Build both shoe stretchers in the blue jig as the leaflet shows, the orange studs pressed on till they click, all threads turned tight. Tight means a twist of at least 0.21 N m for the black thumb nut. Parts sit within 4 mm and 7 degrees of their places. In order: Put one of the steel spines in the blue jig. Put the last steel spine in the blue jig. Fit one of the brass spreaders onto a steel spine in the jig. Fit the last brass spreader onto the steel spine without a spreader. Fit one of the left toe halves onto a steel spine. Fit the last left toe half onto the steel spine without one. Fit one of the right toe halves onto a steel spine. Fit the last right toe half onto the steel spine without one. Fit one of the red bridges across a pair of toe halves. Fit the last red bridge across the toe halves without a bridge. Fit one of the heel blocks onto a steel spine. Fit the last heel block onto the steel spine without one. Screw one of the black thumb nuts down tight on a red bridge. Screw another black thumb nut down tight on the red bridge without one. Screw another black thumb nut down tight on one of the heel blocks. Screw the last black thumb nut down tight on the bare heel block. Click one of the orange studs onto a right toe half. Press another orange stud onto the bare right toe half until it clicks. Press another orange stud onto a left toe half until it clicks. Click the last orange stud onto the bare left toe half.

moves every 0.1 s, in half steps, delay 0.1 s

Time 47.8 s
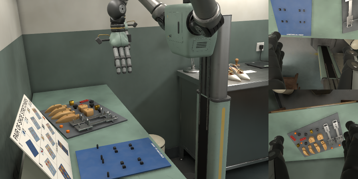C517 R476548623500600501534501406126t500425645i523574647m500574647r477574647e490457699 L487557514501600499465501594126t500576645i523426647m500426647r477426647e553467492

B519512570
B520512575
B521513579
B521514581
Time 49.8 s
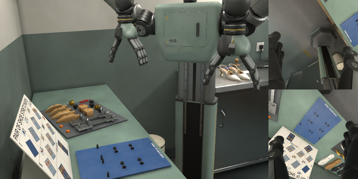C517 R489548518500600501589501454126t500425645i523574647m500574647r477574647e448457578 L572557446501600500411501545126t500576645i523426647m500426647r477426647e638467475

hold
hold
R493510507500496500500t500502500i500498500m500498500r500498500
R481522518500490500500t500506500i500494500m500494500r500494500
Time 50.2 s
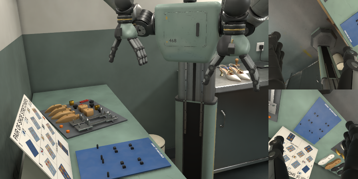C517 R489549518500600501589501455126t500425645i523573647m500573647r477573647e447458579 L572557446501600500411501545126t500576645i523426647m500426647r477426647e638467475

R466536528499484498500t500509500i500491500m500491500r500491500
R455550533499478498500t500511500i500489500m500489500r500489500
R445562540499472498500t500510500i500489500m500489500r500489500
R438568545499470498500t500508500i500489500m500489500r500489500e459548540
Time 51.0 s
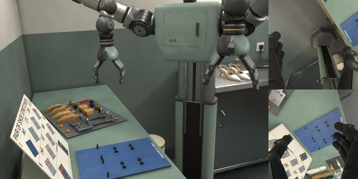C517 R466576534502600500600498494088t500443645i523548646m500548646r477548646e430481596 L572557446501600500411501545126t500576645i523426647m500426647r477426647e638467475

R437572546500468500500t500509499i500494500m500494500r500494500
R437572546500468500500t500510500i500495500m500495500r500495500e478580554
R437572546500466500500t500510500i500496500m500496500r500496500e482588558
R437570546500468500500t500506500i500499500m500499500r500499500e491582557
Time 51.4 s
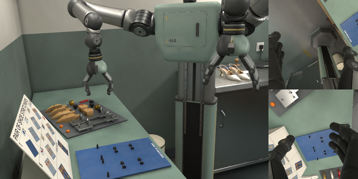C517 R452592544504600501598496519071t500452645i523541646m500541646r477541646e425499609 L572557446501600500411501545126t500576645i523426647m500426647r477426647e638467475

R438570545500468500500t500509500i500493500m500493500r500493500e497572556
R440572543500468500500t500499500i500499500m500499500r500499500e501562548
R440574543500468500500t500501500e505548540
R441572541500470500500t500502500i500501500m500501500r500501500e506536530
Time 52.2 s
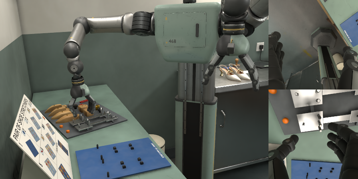C517 R428622560505600503583494555062t500459645i523539646m500539646r477539646e427517623 L572557446501600500411501545126t500576645i523426647m500426647r477426647e638468476

R495516503
hold
R504498502498500501500
R504498502
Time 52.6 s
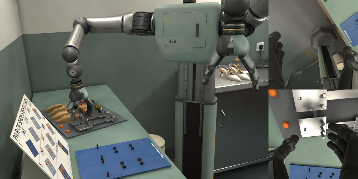C517 R427624560504600503582495557062t500459645i523539646m500539646r477539646e427517623 L572557446501600500411501545126t500576645i523426647m500426647r477426647e638468476

hold
hold
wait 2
R506496501
hold
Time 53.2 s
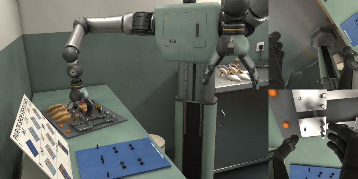C517 R428624560504600503582495557062t500459645i523539646m500539646r477539646e427517623 L572557446501600500411501545126t500576645i523426647m500426647r477426647e638468476

R504496502
hold
hold
R504510502
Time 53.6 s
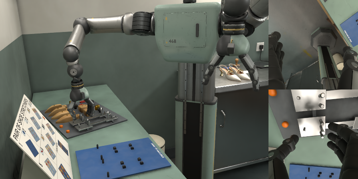C517 R428624560504600503582495557062t500459645i523539646m500539646r477539646e427517623 L572557446501600500411501545126t500576645i523426647m500426647r477426647e638468476

R504522502
R504532502e495506482
R503534501e495512482 Le497504499
R501528502500500500500e499510484
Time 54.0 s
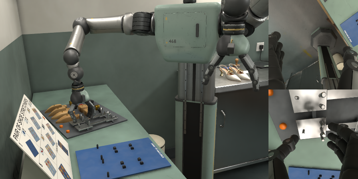C517 R428630560504600503582495557062t500459645i523539646m500539646r477539646e426519620 L572557446501600500411501545126t500576645i523426647m500426647r477426647e638468476

R502520503e498506487
R503512501e498504489
hold
hold
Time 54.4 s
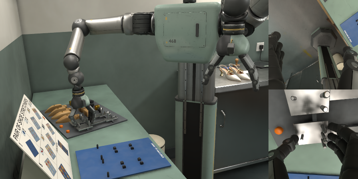C517 R428634560505600503582494557062t500459645i523539646m500539646r477539646e426520619 L572557446501600500411501545126t500576645i523426647m500426647r477426647e638468475

Rt500502500i500498500m500498500r500498500
Rt500505500i500495500m500495500r500495500
Rt500509500
Rt500505500i500495500m500495500r500495500
Rt500505500i500495500m500495500r500495500
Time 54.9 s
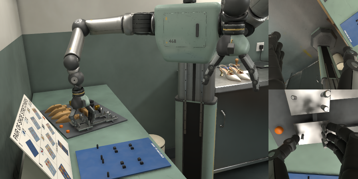C517 R428634560505600503582494557054t500464645i523535646m500535646r477535646e426520619 L572557446501600500411501545126t500576645i523426647m500426647r477426647e638468476

Rt500499500i500495500m500500501r500495500
Rt500501500i500499500m500499500r500499500
R501498502t500512497i500496499m500495499r500496499
Rt500523494i500491498m500489498r500491498
Rt500530491i500487497m500486497r500487497
Rt500527491m500486497r500486497
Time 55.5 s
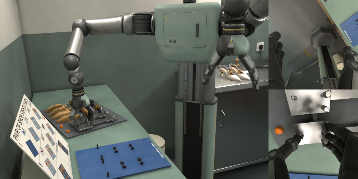C517 R428634560505600503582494557049t500467645i523532646m500533647r477533646e426520619 L572557446501600500411501545126t500576645i523426647m500426647r477426647e638468476

Rt500528491i500485497m500484497r500485497
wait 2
R503480501
R504464499
R509456489500502500500
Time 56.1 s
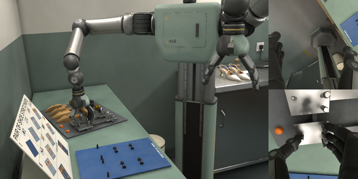C517 R428632560504600503582495557049t500467644i523532646m500533647r477533647e426519621 L572557446501600500411501545126t500576645i523426647m500426647r477426647e638468476

R518454473
R531454450502506499500
R544464429502510499500
R551478412500512500500
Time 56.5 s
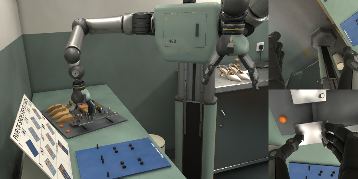C517 R433623553504600503584495554049t500467644i523532646m500534647r477533647e424517613 L572557446501600500411501545126t500576645i523426647m500426647r477426647e638468476

R554488405499514498500
R557492406501514497500
R557494406501514497500
R557496406499514498500
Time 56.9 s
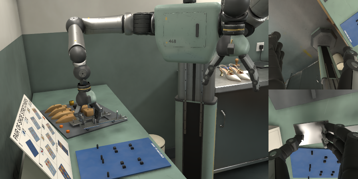C517 R444621532504600502589495545049t500467644i523532646m500534647r477533647e423516591 L572557446501600500411501545126t500576645i523426647m500426647r477426647e638468476

R557496406499514498500
R557498406499514498500
R553504408499514498500
R545514421500510500500
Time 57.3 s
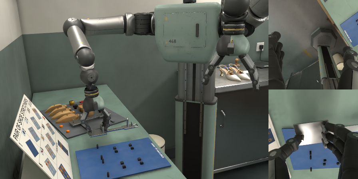C517 R457622508505600501594495534049t500467644i523532647m500534647r477533647e427518569 L572557446501600500411501545126t500576645i523426647m500426647r477426647e638468476

R538522438500508500500
R524526464499506498500
R511524485
R503514498t500526492r500483496
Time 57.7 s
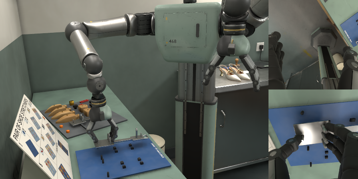C517 R462628499504600501595496530049t500467644i523532647m500534647r477533647e432523558 L572557445501600500411501545126t500576645i523426647m500426647r477426647e639468476

hold
hold
R501496502
hold
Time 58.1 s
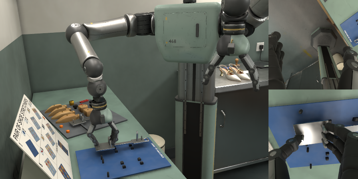C517 R462629498504600500595496530049t500467644i523532647m500533647r477533647e432523558 L572557446501600500411501545126t500576645i523426647m500426647r477426647e639468476

hold
R499496503501500497500
hold
hold
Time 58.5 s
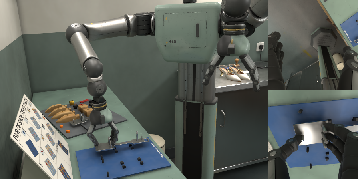C517 R462630498505600500595495530049t500467644i523532647m500533647r477533647e432523558 L572557446501600500411501545126t500576645i523426647m500426647r477426647e639468476

hold
hold
R501500504502502496500
R502504506505504494500
R502506506504504495500
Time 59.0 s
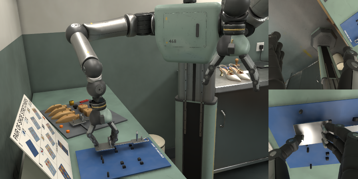C517 R462630499507600502596493528049t500467644i523532647m500533647r477533647e432524558 L572557446501600500411501545126t500576645i523426647m500426647r477426647e639468476

R502506503
R502508503
R501506502
R501504502
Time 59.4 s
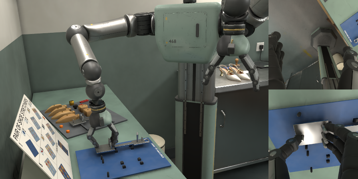C517 R463633499507600502596492528049t500467644i523532647m500533647r477533647e433525558 L572557446501600500411501545126t500576645i523426647m500426647r477426647e639468476

R501502502
hold
R501498502
R501498502
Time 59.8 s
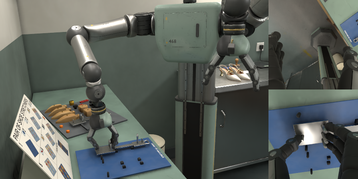C517 R462634499507600502596492528049t500467644i523532647m500533647r477533647e433526557 L572557446501600500411501545126t500576645i523426647m500426647r477426647e639468476

R502500503
R502502503
R501506502
R499504503
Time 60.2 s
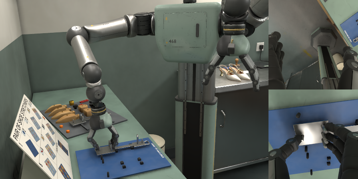C517 R463635499507600502596492528049t500467644i523532647m500533647r477533647e433527557 L572557446501600500411501545126t500576645i523426647m500426647r477426647e639468476

R499502503
R501500502
hold
hold
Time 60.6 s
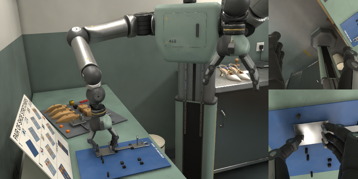C517 R463636499507600502596492528049t500467644i523532647m500533647r477533647e433527557 L572557446501600500411501545126t500576645i523426647m500426647r477426647e639468476

R501500502500500500500t500517496i500490498m500489498r500489498
R501502502t500504500i500498500m500497500r500497500
Rt500499500i500501500m500501500r500501500
R499500503
R499498503t500500499i500501500m500501500r500501500
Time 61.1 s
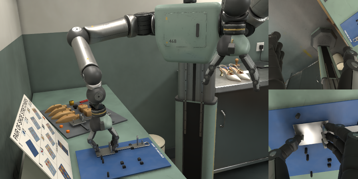C517 R463636499507600502596493528052t500465645i523533647m500535647r477534647e433527557 L572557446501600500411501545126t500576645i523426647m500426647r477426647e638468476

R499494503t500500499i500501500m500501500r500501500
R502482503t500497500i500504500m500504500r500504500
R502468503t500495501i500505500m500505500r500505500
R502456503t500494501m500503500r500504500
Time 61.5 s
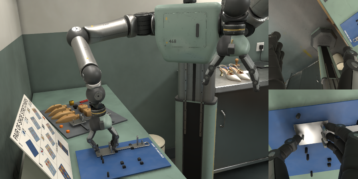C517 R463634499507600502596492528055t500464644i523535647m500537647r477537647e433526558 L572557446501600500411501545126t500576645i523426647m500426647r477426647e638468476

R499450506t500497501r500501500
R491456516500498500500i500501500e491474511
R484464530500496500500e486472526
R471470554500494500500
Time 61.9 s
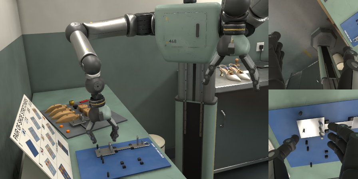C517 R461625501507600502596492529061t500460645i523538647m500539647r477539647e430520562 L572557446501600500411501545126t500576645i523426647m500426647r477426647e638468476

R459476572500492500500
R452486586500490500500
R448488591500488500500
R446492595501488502500
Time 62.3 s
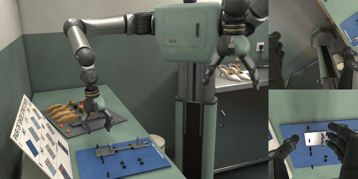C517 R452620517507600502593493535061t500460645i523538647m500539647r477539647e424517581 L572557446501600500411501545126t500576645i523426647m500426647r477426647e638467475

R450492593501490502500
R448492591500490500500
R448492591500490500500
R448494591501488502500
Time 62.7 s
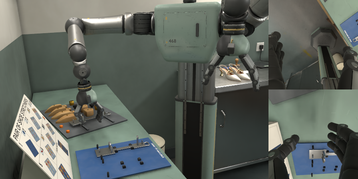C517 R440619537507600503590493542061t500460645i523538647m500539647r477539647e423517604 L572557446501600500411501545126t500576645i523426647m500426647r477426647e638468475

R448494594499488503500
R448492591499490503500
R450494590501490502500
R451500587500490500500
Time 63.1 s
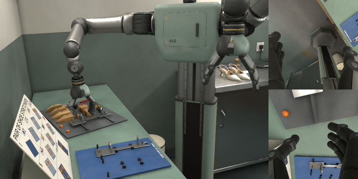C517 R429618557505600503586494550061t500460645i523538647m500539647r477539647e427518625 L572557446501600500411501545126t500576645i523426647m500426647r477426647e638468475

R452508586500490500500
R462518572501492502500
R473526552501494502500e516508528
R485530527e507508510
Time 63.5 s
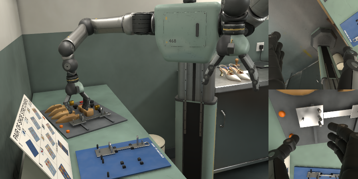C517 R419621574505600503583494556061t500460645i523538647m500539647r477539647e432520637 L572557446501600500411501545126t500576645i523426647m500426647r477426647e638468475

R492528513499498503500
R498516504
R502506503500500500500
hold
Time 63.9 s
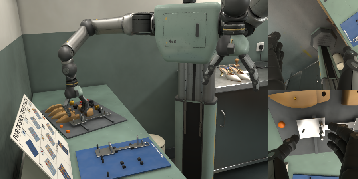C517 R417626577504600503582494557061t500460645i523538647m500539647r477539647e433520637 L572557446501600500411501545126t500576645i523426647m500426647r477426647e638468475

hold
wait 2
R504496499
hold
hold
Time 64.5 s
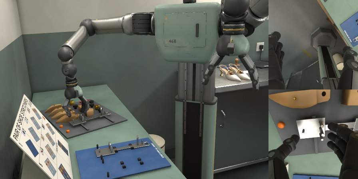C517 R417626577505600503582494557061t500460645i523538647m500539647r477539647e433520637 L572557446501600500411501545126t500576645i523426647m500426647r477426647e638468475

hold
R503508498500498500500
R502518496
R503526498
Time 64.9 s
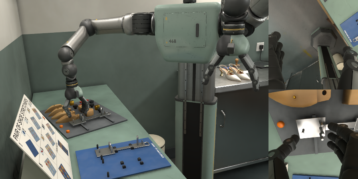C517 R417628576505600503582494558061t500460645i523538647m500539647r477539647e432520635 L572557446501600500411501545126t500576645i523426647m500426647r477426647e638468475

R503528501
R503524501
R504516502
hold
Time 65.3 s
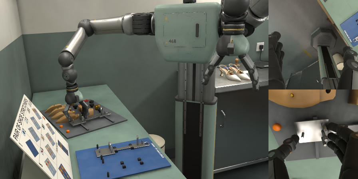C517 R418634576505600504582494557061t500460645i523538647m500539647r477539647e431521633 L572557446501600500411501545126t500576645i523426647m500426647r477426647e638468475

R501500502
hold
R503498501t500504500i500496500m500496500r500496500
Rt500505500i500495500m500495500r500495500
Ri500495500r500495500
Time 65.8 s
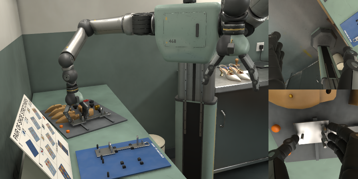C517 R417634576505600503582494558059t500461645i523537647m500538647r477538647e431521633 L572557446501600500411501545126t500576645i523426647m500426647r477426647e638468475

Rt500505500i500495500m500495500r500495500
Rt500505500i500495500m500494500r500495500
Rt500500499i500499500r500495500
Rt500510498i500495499m500495499r500495499
Rt500521495i500490498m500491498r500491498
Rt500530491i500486497m500486497r500487497
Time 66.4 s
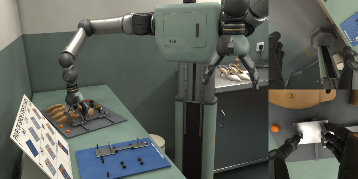C517 R417634576505600503582494558049t500465645i523532647m500533647r477531647e431521633 L572557446501600500411501545126t500576645i523426647m500426647r477426647e638468475

Rm500486497
R503498501501500502500t500529490i500484496m500484496r500486496
Rt500528491
Rr500486497
hold
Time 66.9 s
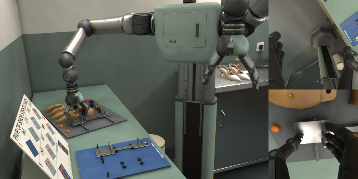C517 R417634576504600504582494558048t500466645i523532646m500532647r477531646e430521632 L572557446501600500411501545126t500576645i523426647m500426647r477426647e638468475

hold
R503482501
R504468499
R509458489
R515454475500502500500
